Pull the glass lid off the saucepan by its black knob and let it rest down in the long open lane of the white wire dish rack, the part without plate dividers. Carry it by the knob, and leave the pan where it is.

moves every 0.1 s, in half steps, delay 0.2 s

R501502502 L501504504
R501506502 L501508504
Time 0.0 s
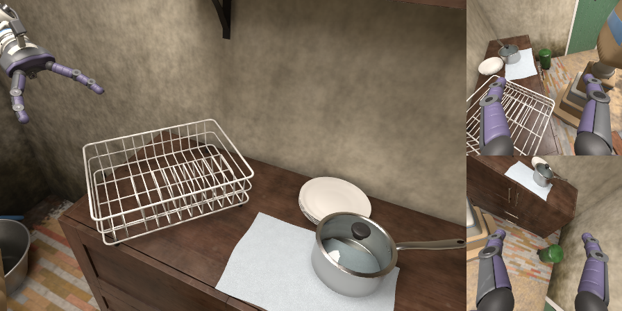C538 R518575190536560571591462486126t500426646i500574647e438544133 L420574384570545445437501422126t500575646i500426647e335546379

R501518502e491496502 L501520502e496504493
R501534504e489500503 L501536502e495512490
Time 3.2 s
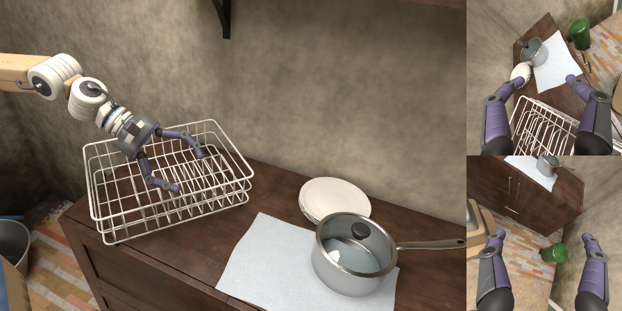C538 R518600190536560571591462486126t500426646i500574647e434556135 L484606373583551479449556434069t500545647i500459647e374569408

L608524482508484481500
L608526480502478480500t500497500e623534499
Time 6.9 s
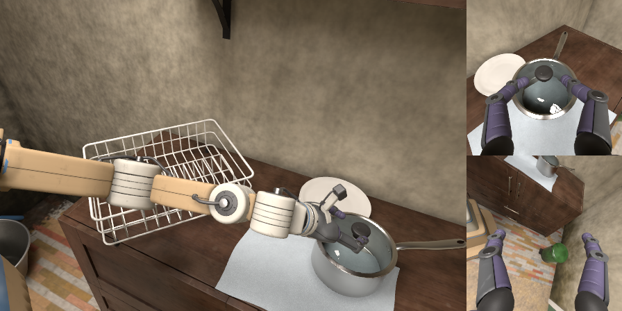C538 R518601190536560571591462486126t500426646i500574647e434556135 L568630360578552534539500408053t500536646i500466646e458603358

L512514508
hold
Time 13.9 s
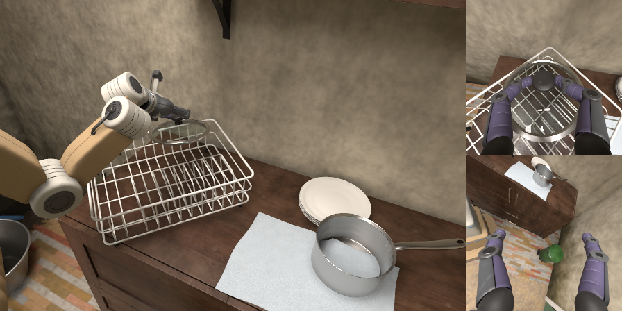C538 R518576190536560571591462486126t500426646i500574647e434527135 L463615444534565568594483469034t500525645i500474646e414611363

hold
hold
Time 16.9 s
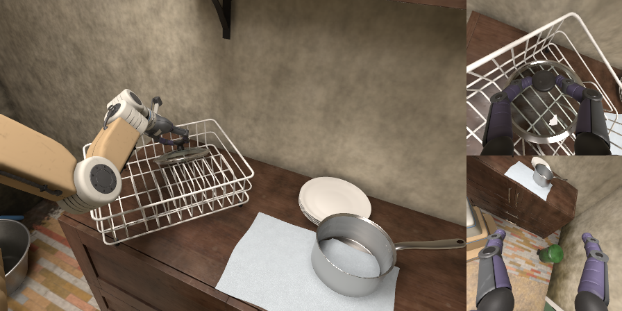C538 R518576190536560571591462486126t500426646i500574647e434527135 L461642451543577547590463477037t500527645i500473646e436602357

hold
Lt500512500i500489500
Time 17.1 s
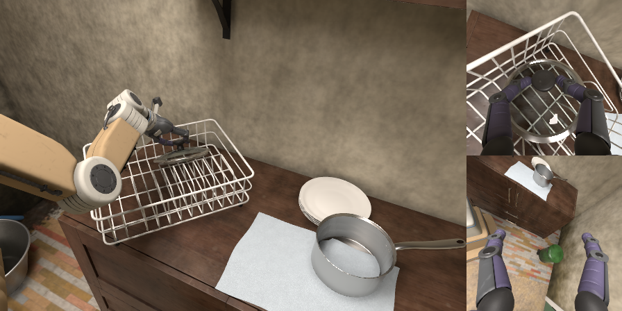C538 R518576190536560571591462486126t500426646i500574647e434527135 L461642451543577547590463477043t500529645i500470646e436602357

L499502502i500496500
L493492496
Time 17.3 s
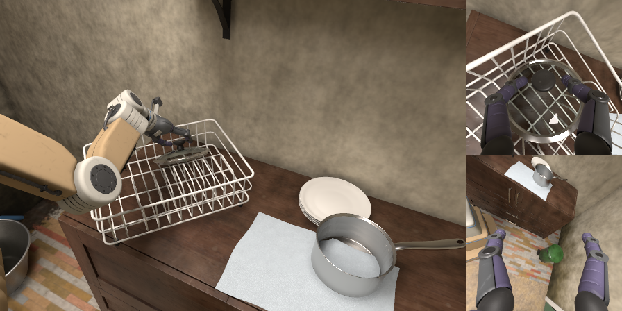C538 R518576190536560571591462486126t500426646i500574647e434527135 L461642451543577547590463477068t500543645i500458646e436602357

L485476487
L478454477504500495500
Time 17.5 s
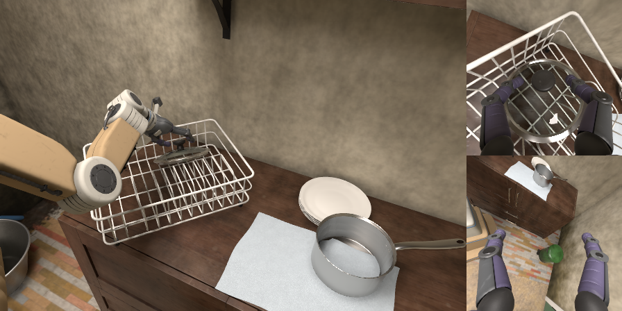C538 R518576190536560571591462486126t500426646i500574647e434527135 L461642451543577547590463477071t500544645i500457646e435603357

L472434469509500490500
L471424471514500488500
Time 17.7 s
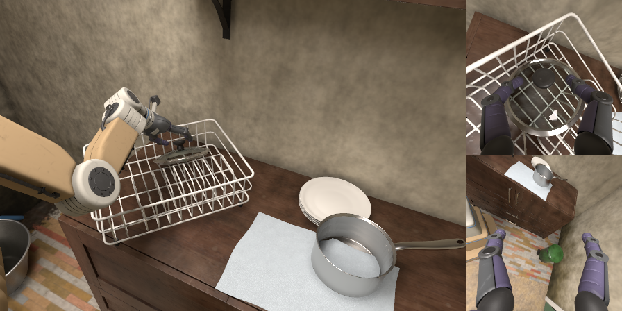C538 R518576190536560571591462486126t500426646i500574647e434527135 L459638449544576548590463477071t500544645i500456646e434604355

L474424474514500488500
L482442482512500489500
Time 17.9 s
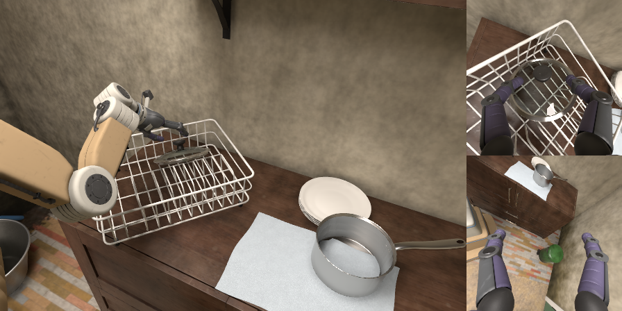C538 R518576190536560571591462486126t500426646i500574647e434527135 L456630445547572551588460476071t500544645i500456646e435605351

L488460490509502492500
L495482496
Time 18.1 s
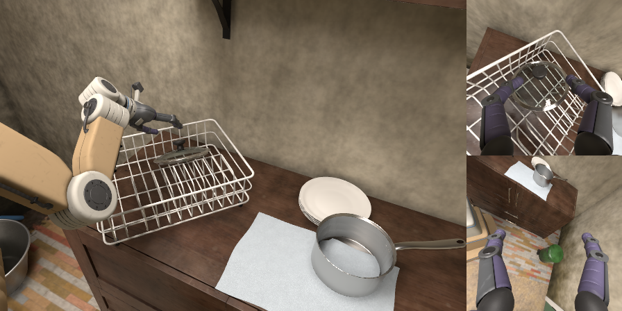C538 R518576190536560571591462486126t500426646i500574647e434527135 L454623442549568554587458474071t500544645i500456646e435605349

hold
hold
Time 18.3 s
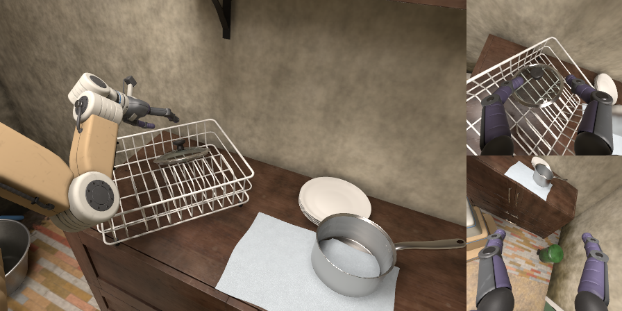C538 R518576190536560571591462486126t500426646i500574647e434527135 L452617441552564556585456472071t500544645i500456646e437604348

L501504504
hold
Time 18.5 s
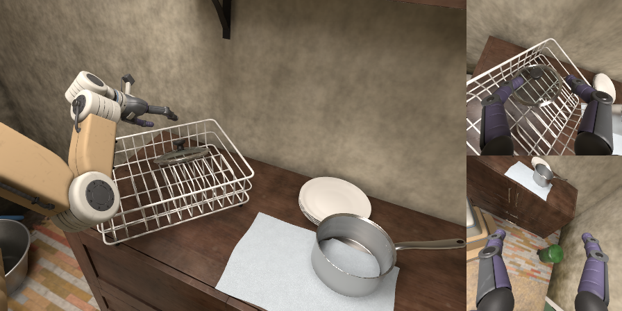C538 R518576190536560571591462486126t500426646i500574647e434527135 L452617440552564556585456472071t500544645i500456646e437604348

hold
hold
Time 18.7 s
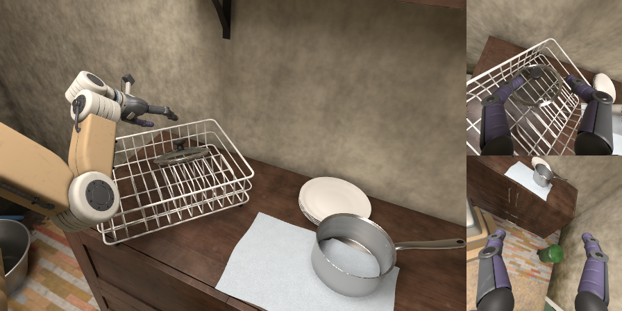C538 R518576190536560571591462486126t500426646i500574647e434527135 L452617441552565556585456472071t500544645i500456646e437604348

hold
hold
L499504502
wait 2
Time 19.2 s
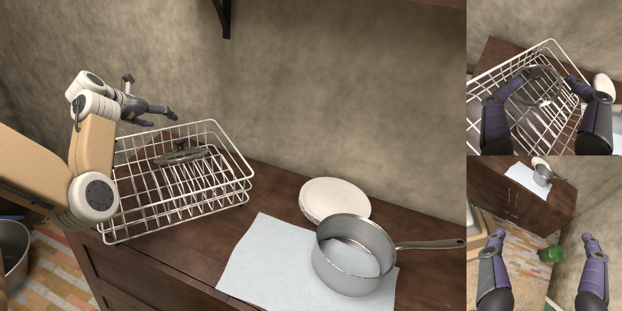C538 R518576190536560571591462486126t500426646i500574647e434527135 L452617440552565556585456472071t500544645i500456646e437604348

hold
hold
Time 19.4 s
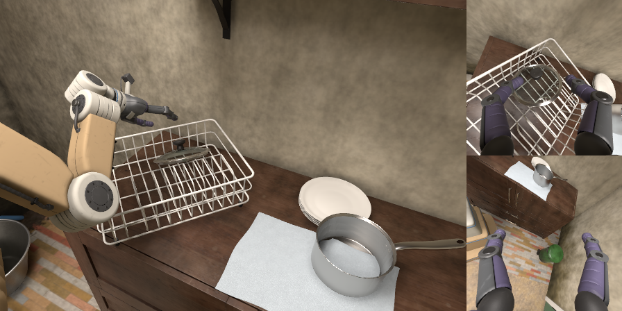C538 R518576190536560571591462486126t500426646i500574647e434527135 L452617440552565556585456472071t500544645i500456646e437604348

hold
hold
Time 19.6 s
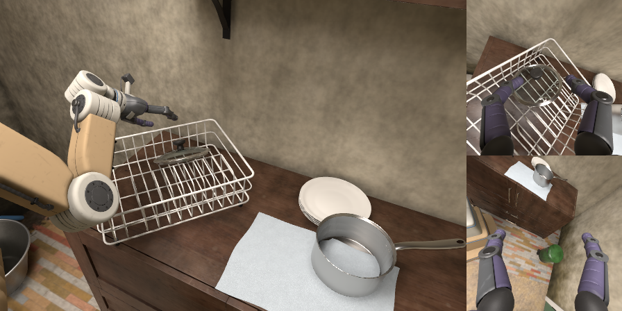C538 R518576190536560571591462486126t500426646i500574647e434527135 L452617440552565556585456472071t500544645i500456646e437604348

hold
hold
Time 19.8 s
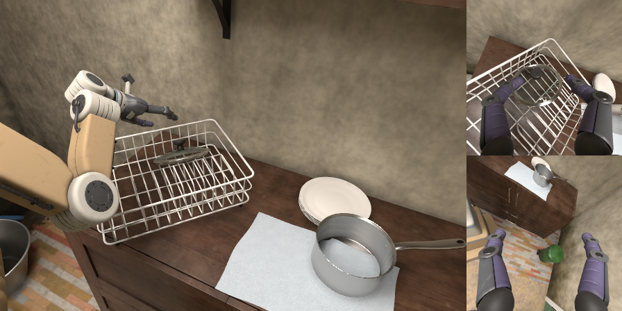C538 R518576190536560571591462486126t500426646i500574647e434527135 L452617440552565556585456472071t500544645i500456646e437604348

hold
hold
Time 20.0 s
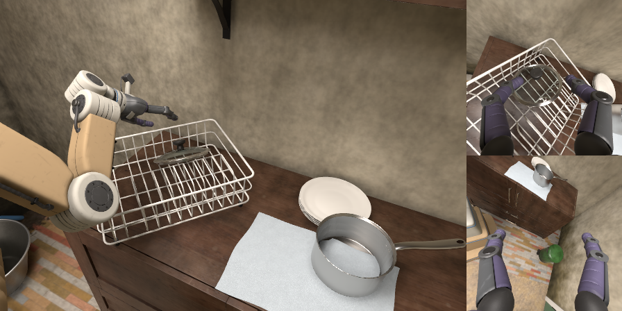C538 R518576190536560571591462486126t500426646i500574647e434527135 L452617440552565556585456472071t500544645i500456646e437604348

done
